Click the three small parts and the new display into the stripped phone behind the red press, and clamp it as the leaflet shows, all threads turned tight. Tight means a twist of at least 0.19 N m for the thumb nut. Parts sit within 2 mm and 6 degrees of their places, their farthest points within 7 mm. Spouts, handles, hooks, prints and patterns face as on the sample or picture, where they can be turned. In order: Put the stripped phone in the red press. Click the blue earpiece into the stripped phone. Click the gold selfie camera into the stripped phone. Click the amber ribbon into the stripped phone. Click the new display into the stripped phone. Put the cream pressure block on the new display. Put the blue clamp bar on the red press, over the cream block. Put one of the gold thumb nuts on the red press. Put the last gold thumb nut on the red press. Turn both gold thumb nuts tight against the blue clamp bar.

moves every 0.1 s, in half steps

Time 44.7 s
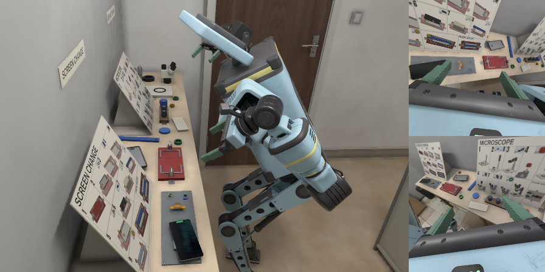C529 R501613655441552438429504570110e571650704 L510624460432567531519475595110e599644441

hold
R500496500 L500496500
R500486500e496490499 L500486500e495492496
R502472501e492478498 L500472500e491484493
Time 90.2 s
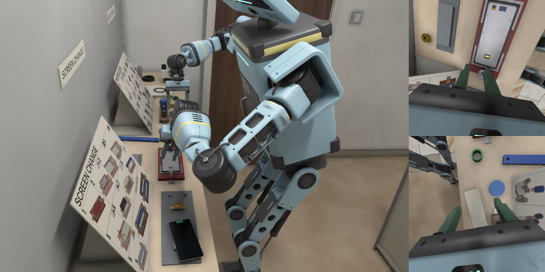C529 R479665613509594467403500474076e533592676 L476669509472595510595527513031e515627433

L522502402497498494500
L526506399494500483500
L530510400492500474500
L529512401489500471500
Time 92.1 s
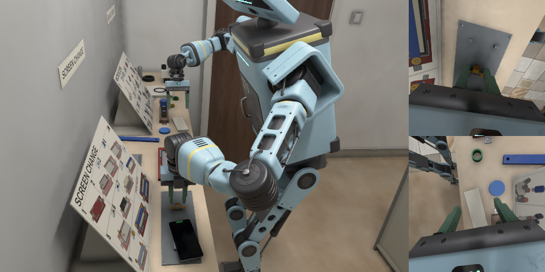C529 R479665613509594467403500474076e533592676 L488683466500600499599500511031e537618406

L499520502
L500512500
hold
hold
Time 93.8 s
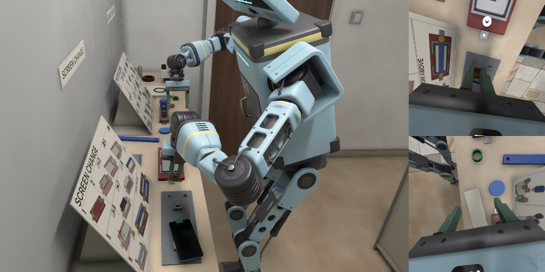C529 R479665613509594467403500474076e533592676 L483669485483598503598517512015e528620413

L477492579507500532500
L482500584502500508500
L485504586496500484500
L488510585492500470500
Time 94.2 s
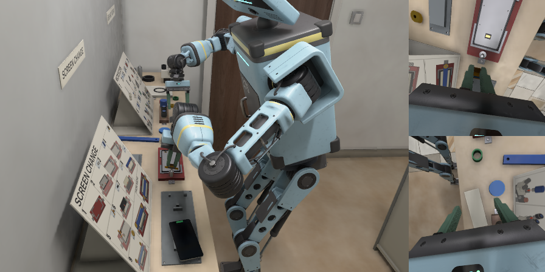C529 R479665613509594467403500474076e533592676 L479669503482598503598517512015e519625426

L492516581493502468500
L494532570494502474500
L492546558497500485500
L495550536500500493500
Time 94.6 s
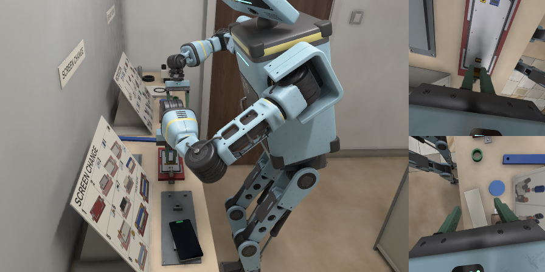C529 R479665613509594467403500474076e533592676 L478677518499600499599501511015e509628445

L496542519
L498524508
hold
hold
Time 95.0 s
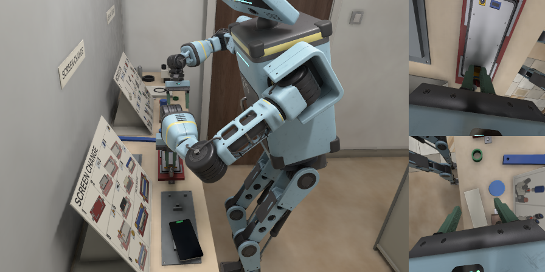C529 R479665613509594467403500474076e533592676 L478682519499600500599501510015e510630448

hold
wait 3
L500506500500498500500
L500512500
L502512501
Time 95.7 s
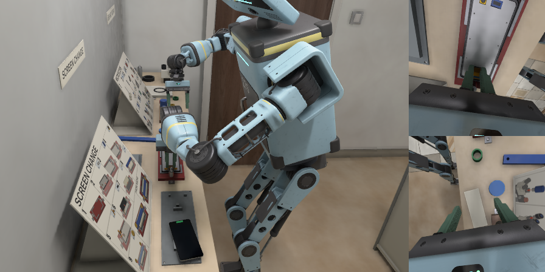C529 R479665613509594467403500474076e533592676 L478683519499600500599501511015e510631448

L500510500
hold
hold
hold
L500502500500500500505
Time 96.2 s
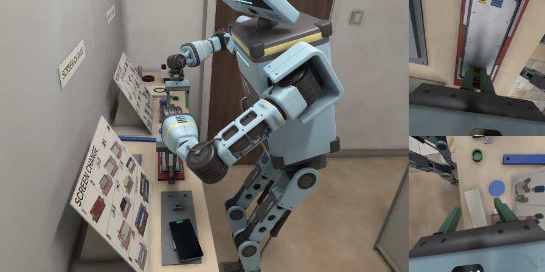C529 R479665613509594467403500474076e533592676 L478684519499600500599501511015e510631448

hold
hold
hold
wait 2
L500496500
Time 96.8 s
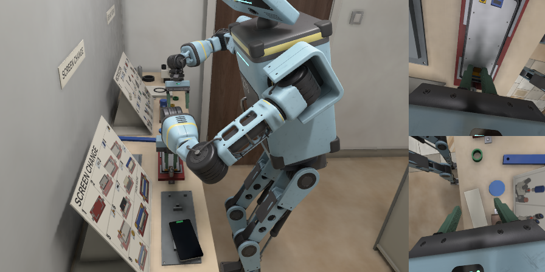C529 R479665613509594467403500474076e533592676 L478684519499600500599501511020e510631448

L500492500500500500488
L498492499
hold
hold
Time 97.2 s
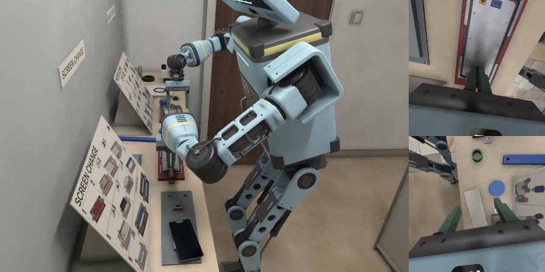C529 R479665613509594467403500474076e533592676 L478683519499600500599501511005e510631448

hold
L500504500
L500510500
L503516499
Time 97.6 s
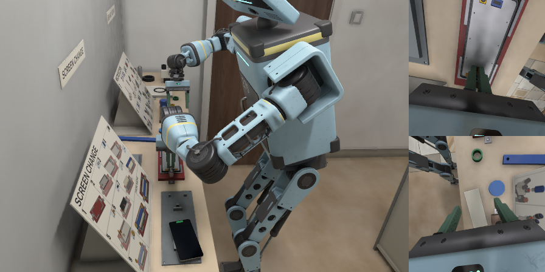C529 R479665613509594467403500474076e533592676 L478683519499600500599501511005e510631448

R500500500 L504522498
L504530498
L505536496
L505540496
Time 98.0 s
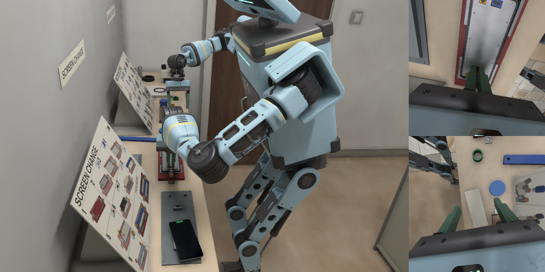C529 R479665613509594467403500474076e533592676 L478683519498600500599502511005e510631448

L506544494
hold
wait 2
L505530496
L502514497498500496524
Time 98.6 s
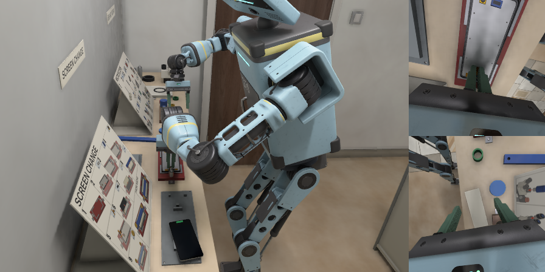C529 R479665613509594467403500474076e533592676 L478683519499600500599501511006e510631448

L501502498
L502494501
L499488502
L500494500
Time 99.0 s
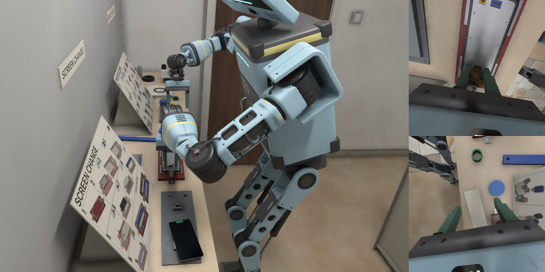C529 R479665613508594467403499474076e533592676 L478682519499600499599501511029e510630448

hold
hold
hold
hold
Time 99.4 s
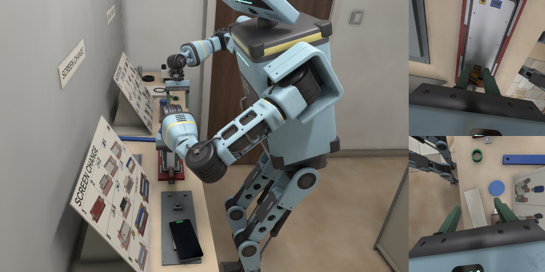C529 R479665613509594467403500474076e533592676 L478682519499600500599501511029e510630448

hold
hold
hold
hold
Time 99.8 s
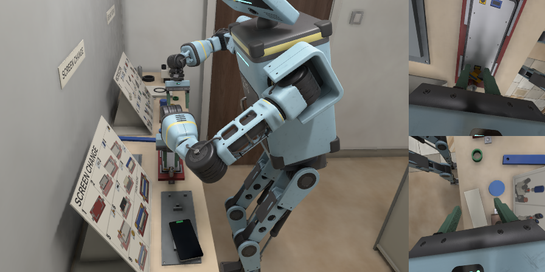C529 R479665613509594467403500474076e533592676 L478682519499600500599501511029e510630448

hold
hold
L502500501499506502492
L502500501497514501500
L501500498496522500500
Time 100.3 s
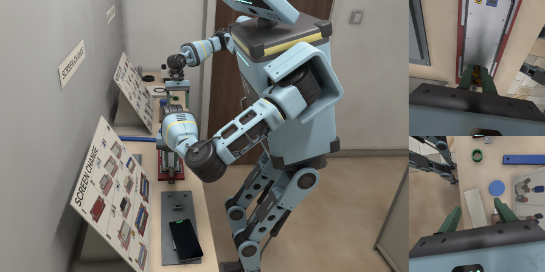C529 R479665613509594467403500474076e533592676 L478682519499600499600501506021e509630448

L502502497495528501500
L504502498495530501500
L503502499493532500500
L503502499493532500500
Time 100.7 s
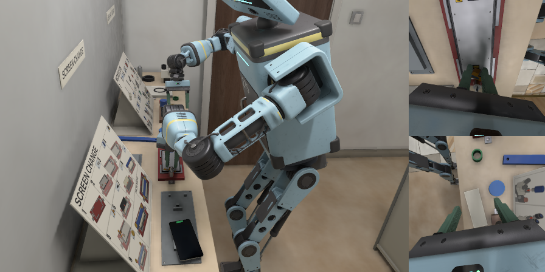C529 R479665613509594467403500474076e533592676 L478682518497600494598502480021e507627449

L501500498496528500500
L503500499496522500500
L501502498496516500500
L500506500
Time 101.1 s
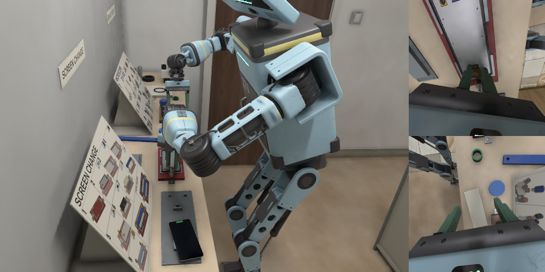C529 R479665613509594467403500474076e533592676 L479683518496599491594501466021e506625449

L500510500500502500500
L503508499
hold
L500502500
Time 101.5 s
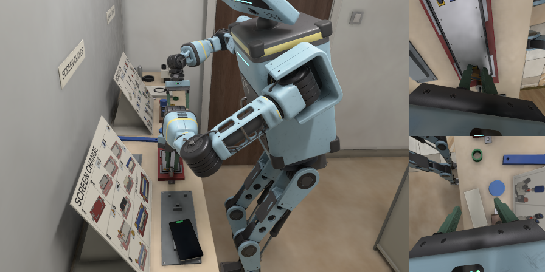C529 R479665613509594467403500474076e533592676 L479684518496600491594501465021e506626449

L500502500500500500491e504508500
hold
hold
hold
L500502500500500500497
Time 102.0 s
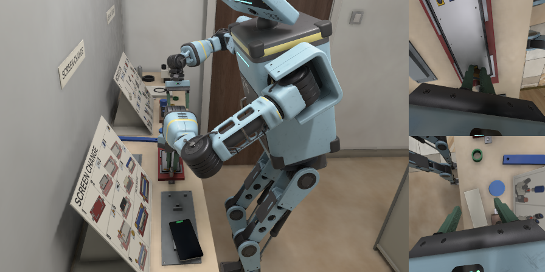C529 R479665613509594467403500474076e533592676 L479684518496600491594501465015e506627449

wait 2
L499498502500498500500
L499494502502492501500
L498494503504482500500
L498498503505474499500
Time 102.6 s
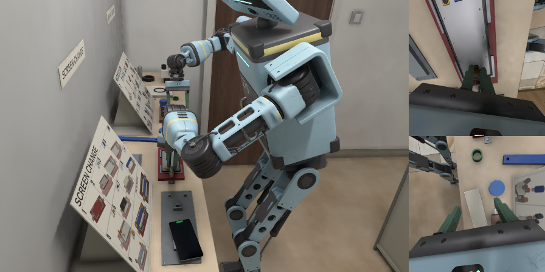C529 R479665613509594467403500474076e533592676 L479683518496600492596501472015e507627449

L497500505507468500500
L498500508507464500500
L499500506507464500500
L497500505507468500500
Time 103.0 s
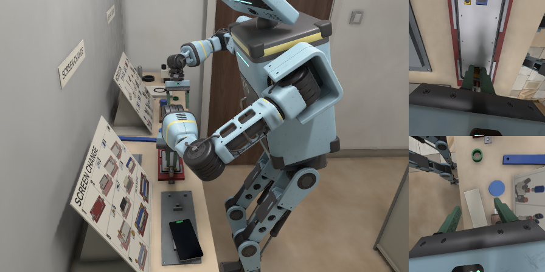C529 R479665613509594467403500474076e533592676 L478683520498600497600501497015e509630449

L495500504507476500500
L498502503504484500500
L499502502502490501500
L500500500
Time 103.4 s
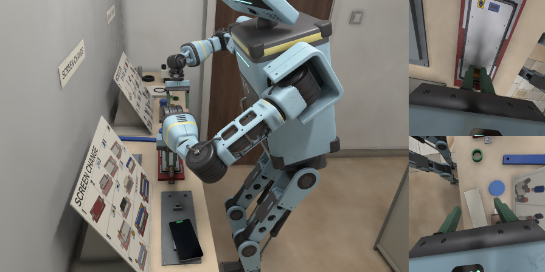C529 R479665613509594467403500474076e533592676 L478683520499600500599501511015e510631449

hold
hold
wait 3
L500500500501498498500
L498502499501496498500
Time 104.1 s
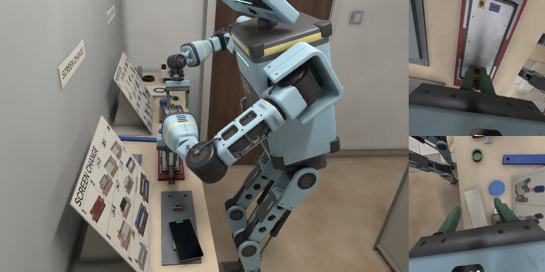C529 R479665613509594467403500474076e533592676 L478683520499600500599501512015e510631449

L498506499
L500506500
hold
hold
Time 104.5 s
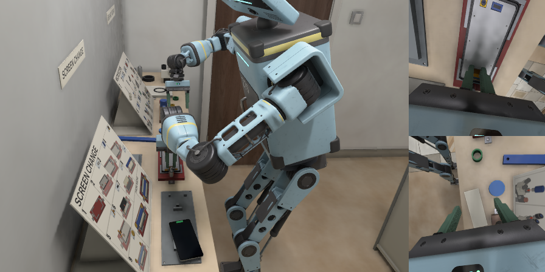C529 R479665613509594467403500474076e533592676 L478684520499600501599501513015e510631449

hold
hold
hold
L500502500501500498506
hold
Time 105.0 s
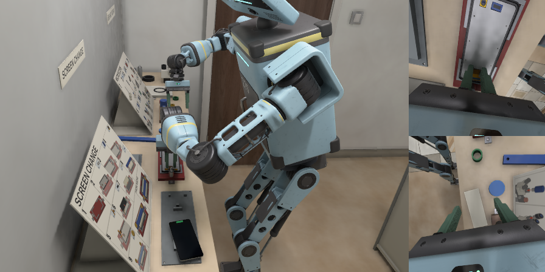C529 R479665613509594467403500474076e533592676 L478684520500600501599500513021e510631449

hold
L500500500
L500498500
L500494500
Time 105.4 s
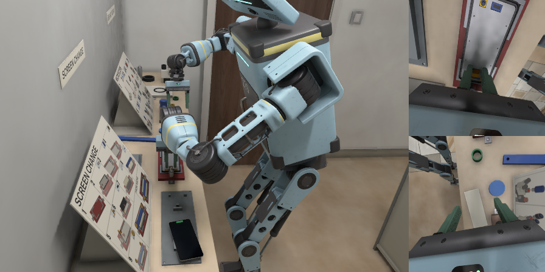C529 R479665613509594467403500474076e533592676 L478684520500600501599500513021e510631449

L499492497
L500496496497504501500
L501498494497506501500
hold
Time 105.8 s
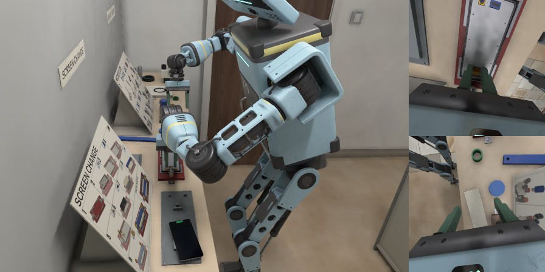C529 R479665613509594467403500474076e533592676 L478683519499600500599501511021e510631449

hold
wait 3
L500502500498500499487
hold
L500500500500500500500
